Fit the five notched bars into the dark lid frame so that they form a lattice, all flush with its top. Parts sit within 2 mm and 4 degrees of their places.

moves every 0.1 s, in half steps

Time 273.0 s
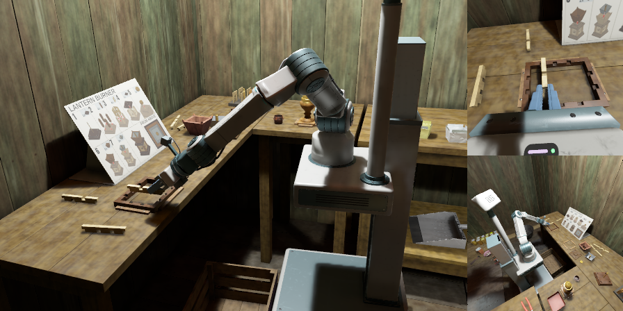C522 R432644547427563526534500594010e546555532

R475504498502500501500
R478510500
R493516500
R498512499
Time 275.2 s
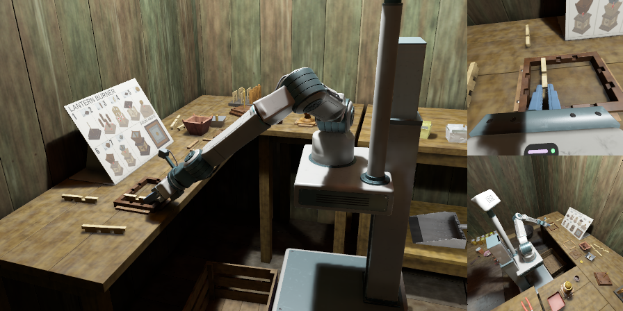C522 R428652547425560528535500594010e544567526

hold
R502526501
R502516501
R502506501
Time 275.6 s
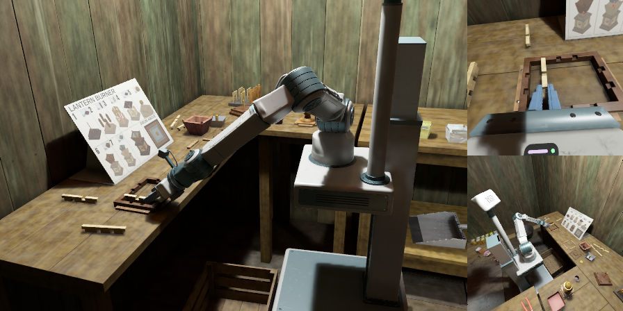C522 R428652547425561527535500594010e543566526

R502504501
hold
hold
R500502500499500497523
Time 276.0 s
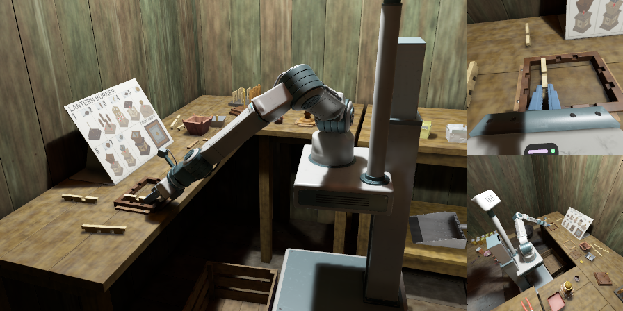C522 R428652547426562527534500594011e543565527

R502498501
R500476507
R500454517
R498438545500502500500
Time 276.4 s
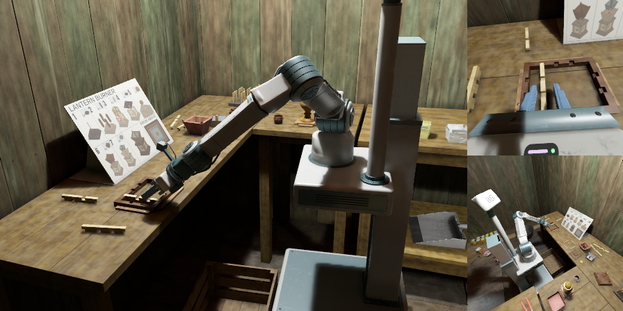C522 R428646549427562527534500594033e543560531

R499438577500504500500
R498446605498508499500
R498454620498514496500
R500462628498518496500
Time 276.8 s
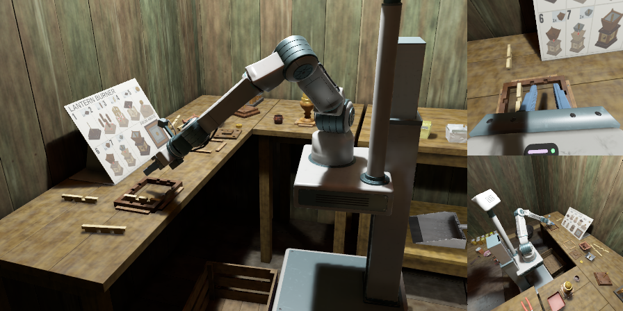C522 R428636571430564532541500591033e541548541

R500468628498520496500
R500474631499522494500
R499476633499522494500
R501480634498522496500e470474569
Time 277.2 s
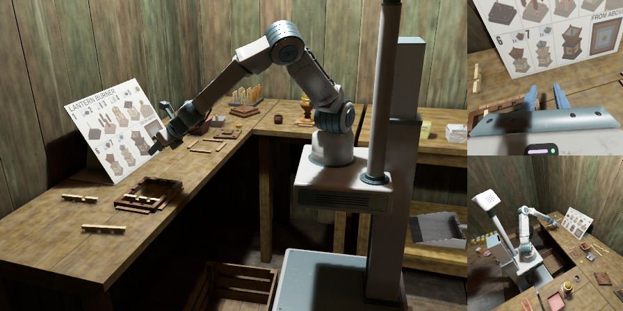C522 R428630598437566541554500584033e535540556

R501482629496524495500e470480569
R500484631496524495500e468482575
R499484633496524495500e469484581
R502488632497524498500e468490582
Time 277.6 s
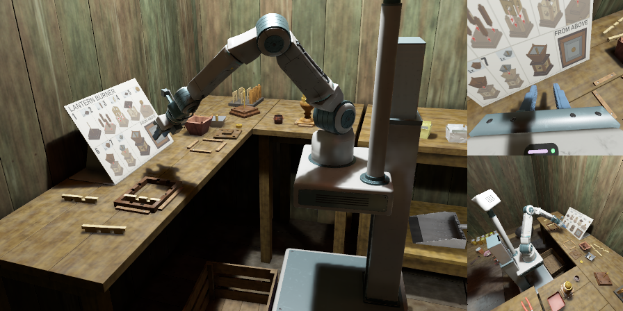C522 R428627625447569549568500573033e528536571

R500490631495526497500e469494581
R500492631495526497500e469498585
R502492632495524497500e471500592
R502494632495524497500e473506596
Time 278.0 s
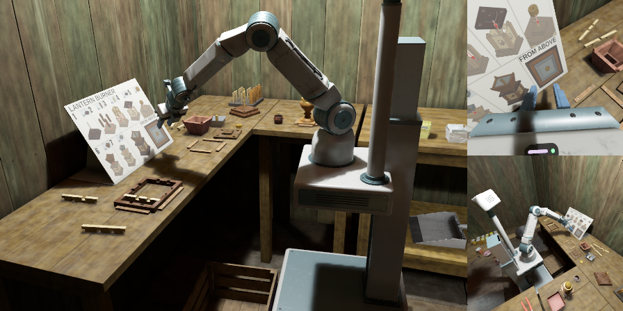C522 R429625653458572555580500560033e522536589

R502494632495524497500e475512597
R500498631495524497500e475518597
R500500631495524497500e477524598
R500502631495524497500e479532602
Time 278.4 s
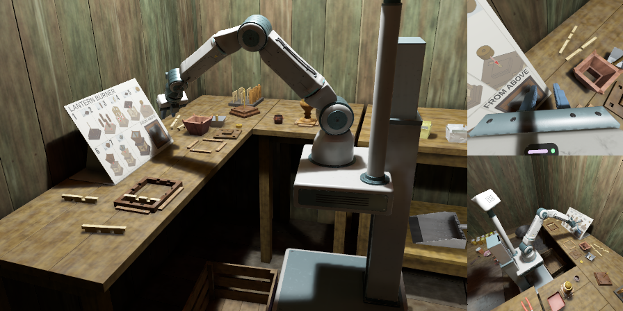C522 R429625680470575559589500545033e517539609

R500504631497524498500e480540600
R503506630496524499500e483546600
R502510625496522499500e482554594
R502514615496520499500e485560589
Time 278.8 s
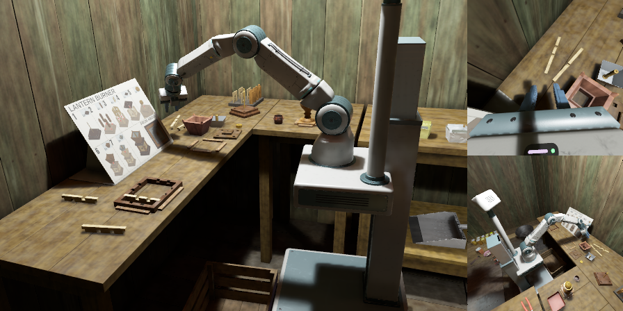C522 R430626706481577561595500530033e513548630

R499516601496518499500e484564576
R500518585496516499500e486562563
R500522568497512501500e489556555
R499524548500508500500e492546540
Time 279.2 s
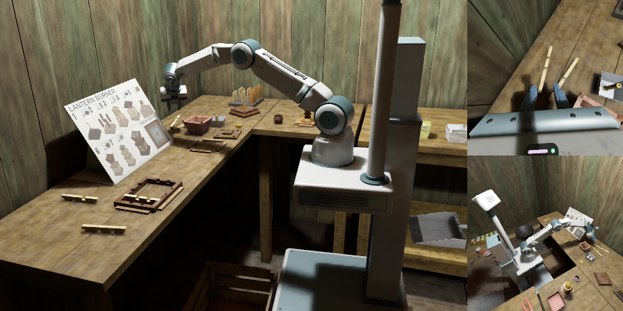C522 R430630723488579560598500519033e510561644

R497522532
R498514513
R499504504
hold
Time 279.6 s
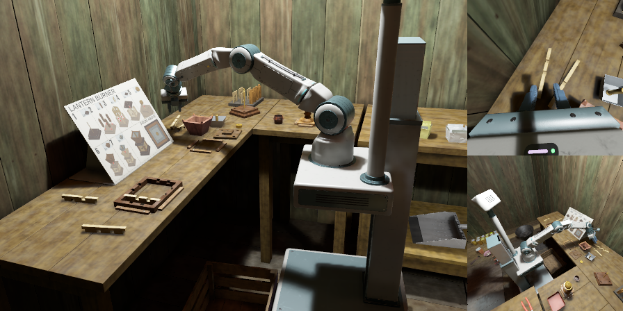C522 R430632726489579561598500519033e510566647

hold
R495510518500500500507
R491520538
R488532550
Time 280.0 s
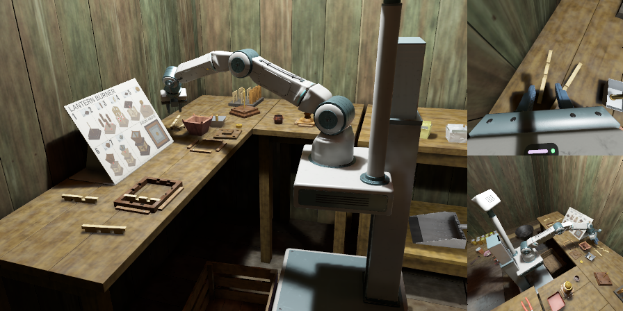C522 R428635730489579560598500519040e509570649

R487532551499500502500
R489536548
R490542544
R494548527
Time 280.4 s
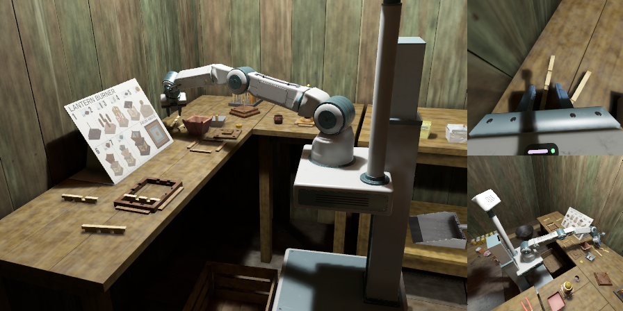C522 R426643740489579560598500518040e506587656

R497552515
R498544506
R499534502
R500518500
